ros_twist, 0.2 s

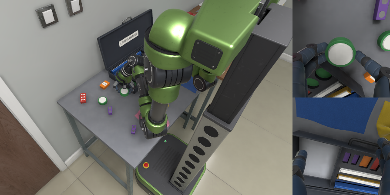R 362 -369 951, 0 0 -100, -34 94 0, 126, tips 0 -75 146, 12 74 147, -12 74 147. L 415 67 889, 0 0 -100, 75 66 1, 48, tips 0 32 145, 12 -32 147, -12 -32 147. Base. Camera -124 614 1761, 36 -52 -77, -78 -62 5

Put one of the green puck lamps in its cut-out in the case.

right_twist: {linear: {x: 0.000, y: 0.000, z: 0.000}, angular: {x: 0.00, y: 0.00, z: 0.00}}
right_gripper: {position: 0.126}
right_thumb: {thumb_x: 0.000, thumb_y: 0.000, thumb_z: 0.000}
right_index: {index_x: 0.000, index_y: 0.000, index_z: 0.000}
right_middle: {middle_x: 0.000, middle_y: 0.000, middle_z: 0.000}
left_twist: {linear: {x: 0.063, y: -0.179, z: 0.005}, angular: {x: 0.00, y: 0.00, z: 0.00}}
left_gripper: {position: 0.033}
left_thumb: {thumb_x: 0.000, thumb_y: 0.000, thumb_z: 0.000}
left_index: {index_x: 0.000, index_y: 0.000, index_z: 0.000}
left_middle: {middle_x: 0.000, middle_y: 0.000, middle_z: 0.000}
cmd_vel: {linear: {x: 0.000, y: 0.000}, angular: {z: 0.00}}
